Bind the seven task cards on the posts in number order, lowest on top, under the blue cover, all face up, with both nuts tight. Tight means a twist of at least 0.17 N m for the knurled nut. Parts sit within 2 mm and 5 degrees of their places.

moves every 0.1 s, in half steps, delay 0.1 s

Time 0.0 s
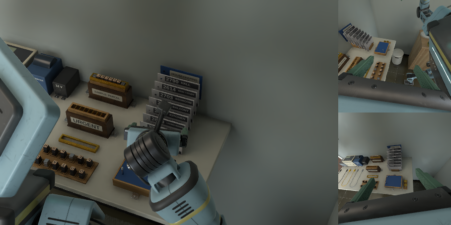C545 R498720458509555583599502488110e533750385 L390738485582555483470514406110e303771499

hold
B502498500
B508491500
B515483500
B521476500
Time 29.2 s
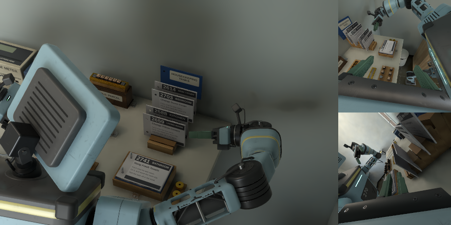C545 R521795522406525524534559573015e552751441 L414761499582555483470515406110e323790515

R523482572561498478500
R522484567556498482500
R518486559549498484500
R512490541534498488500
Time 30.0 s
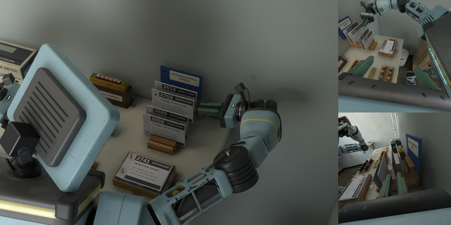C545 R528789543410526536537500593015e546756455 L414761499582555483470515406110e323790515

R477506508
R454512515
R454512518
R468508513500502500500
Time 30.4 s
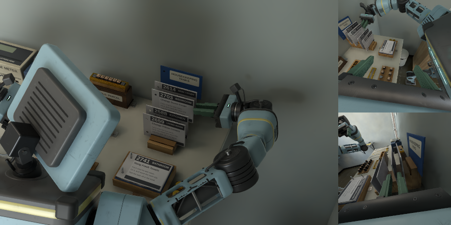C545 R523791545410526536537500593015e546756456 L414761499582555483470515406110e323790515

R484506505
hold
hold
R502500501500500500485
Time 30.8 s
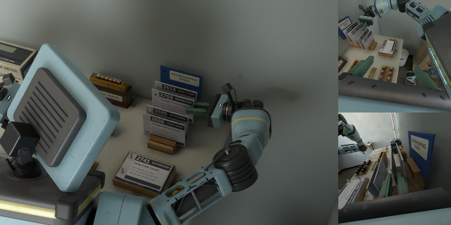C545 R519792546410526536538500593015e546755456 L414761499582555483470515406110e323790515

hold
hold
hold
hold
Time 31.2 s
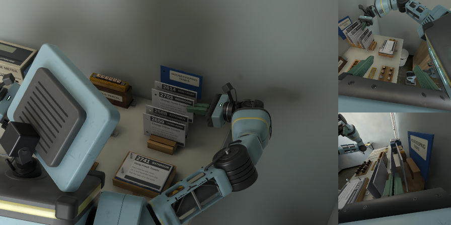C545 R519792547411526536538500593002e546755456 L414761499582555483470515406110e323790515

hold
R498476499e497482498
R498450499
R498420499
R500404497497498500500
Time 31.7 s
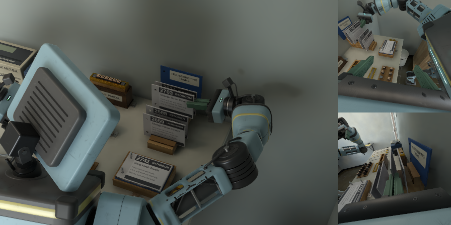C545 R519785546411526536538500593002e545752455 L414761499582555483470515406110e323790515

R495410486488500503500
R489434472477500508500
R482480454462500514500
R477520440450500517500
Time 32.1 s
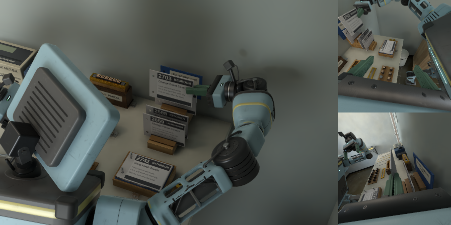C545 R517768542409527533537513592002e544744451 L414761499582555483470515406110e323790515

R475538434446502519500
R473538432446502519500
R473540432444500518500
R475542434444500518500
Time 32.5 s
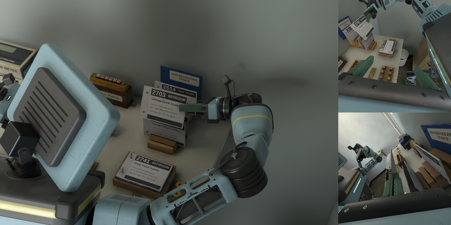C545 R511776528406525524534554577002e548742442 L414761499582555483470514406110e323790515

R473546432444502518500e510500467
R473548432444502518500
R473548432446504519500
R473552432446504519500
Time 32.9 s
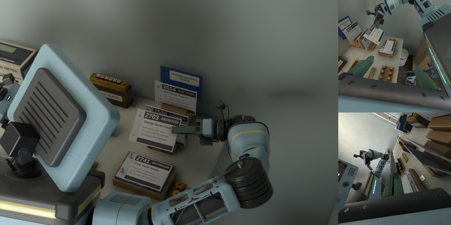C545 R504787511403518516523588542002e551744433 L414761499582555483470515406110e323790515

R473556430444504518500
R473554432446504515500e508508476
R478544446458502513500e505504484
R485532464470502510500
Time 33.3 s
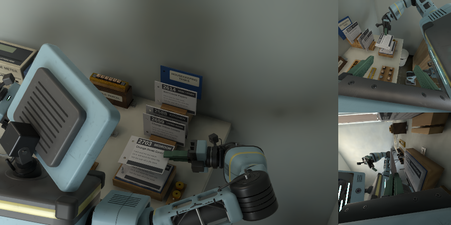C545 R499797498402512514513599508002e553746428 L414761499582555483470515406110e323790515

R492518481484502505500
R498504493494500501500
hold
hold
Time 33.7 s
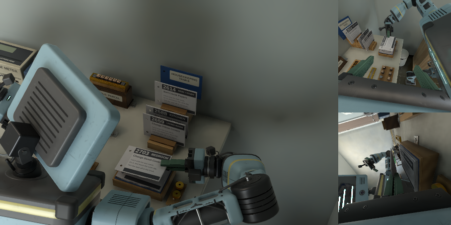C545 R497801494401510513510599497002e554747426 L414761499582555483470515406110e323790515

R502504501
R503510502
R503514502
R500516503
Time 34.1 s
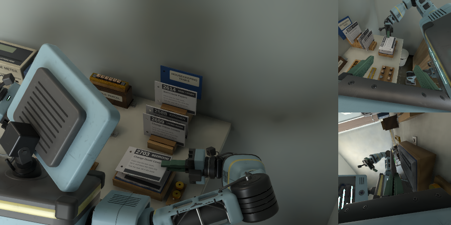C545 R498803495401510513510599497002e554748428 L414761499582555483470515406110e323790515

R500524500
R500528500
R500520500
hold
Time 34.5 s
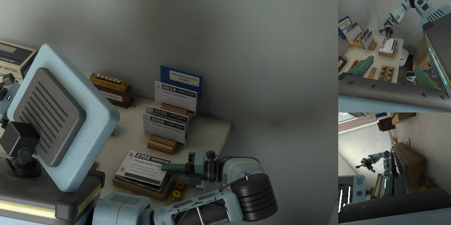C545 R498807495401510513510599497002e554750429 L414761499582555483470515406110e323790515

R500500500
hold
R500500500500498500510
R500500500500498500507
R500500500500500500500
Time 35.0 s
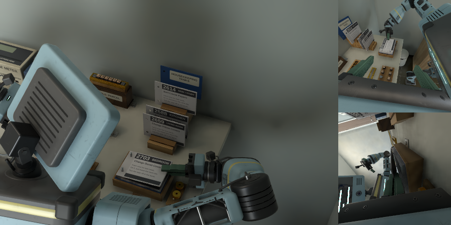C545 R498808495401511513510599497009e554750430 L414761499582555483470515406110e323790515

hold
R503500500
R518498499
R535496496
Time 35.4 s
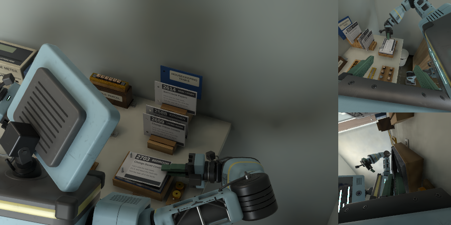C545 R498808495401511513510599497008e554750430 L414761499582555483470515406110e323790515

R546492495e502500491
R548490493e500494490
R528492496e501500496
R508498499e501502498
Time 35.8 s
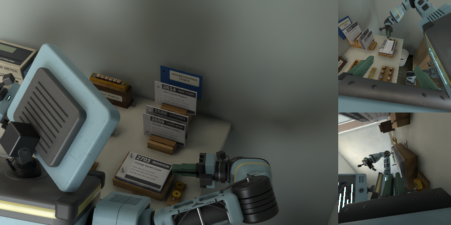C545 R507806493401511513510599497008e555750428 L414761499582555483470515406110e323790515

hold
hold
R508490513519500494507
R515480526540498487500
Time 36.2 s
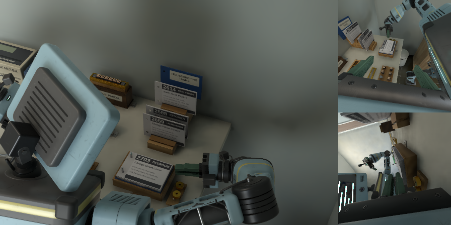C545 R508806493401511513510599497008e555750428 L414761499582555483470515406110e323790515

R518478536552496481500
R519480542557496480500
R520484543560498480500
R520486543560498480500e500504507
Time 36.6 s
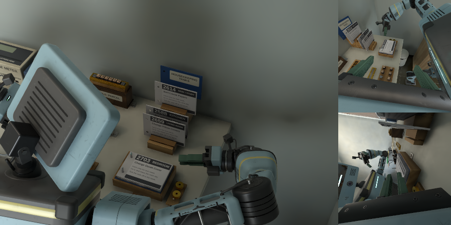C545 R513801502403519516523590538015e555752428 L414761499582555483470515406110e323790515

R519490544560498480500e498500513
R516494545560498480500
R515496546560498480500
R515500546560496480500
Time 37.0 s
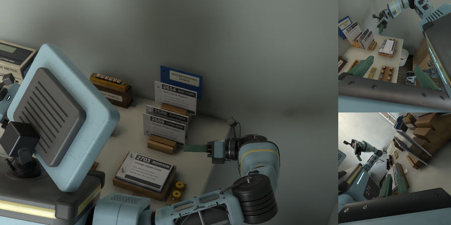C545 R516799511406524523533564570015e555752430 L414761499582555483470515406110e323790515

R514502548560498480500
R514504548557498480500
R513504542553498482500
R510504533544498485500
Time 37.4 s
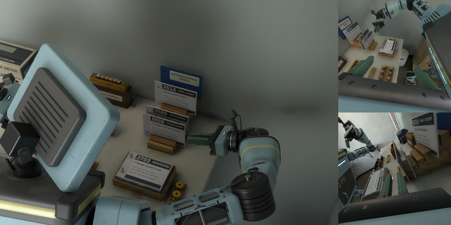C545 R520799521409526532538521590015e554755434 L414761499582555483470515406110e323790515

R507504518524500491500
hold
R500500500
hold
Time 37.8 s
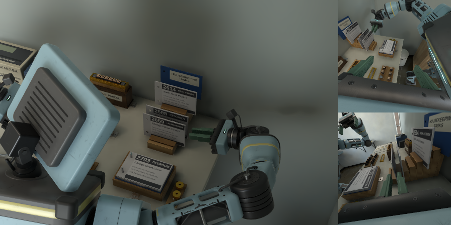C545 R521800525411526536537500593015e554756436 L414761499582555483470515406110e323790515

R496502502
R476508509
R455512516
R455512516
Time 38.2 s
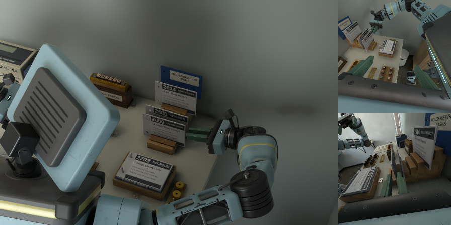C545 R518801527410526536537500593015e554756437 L414761499582555483470515406110e323790515

R466510512
R482506507
hold
hold
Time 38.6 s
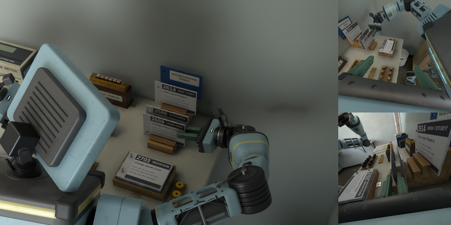C545 R512803529411526536537500593015e553756439 L414761499582555483470515406110e323790515

R501500498500500500486
hold
hold
hold
hold
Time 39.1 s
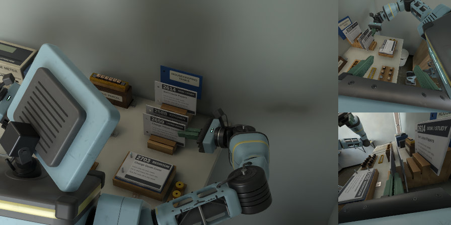C545 R512803529411526536538500593002e553756439 L414761499582555483470515406110e323790515

hold
R498478499
R498454496496498502500
R496438489488498506500
R493438480476500509500
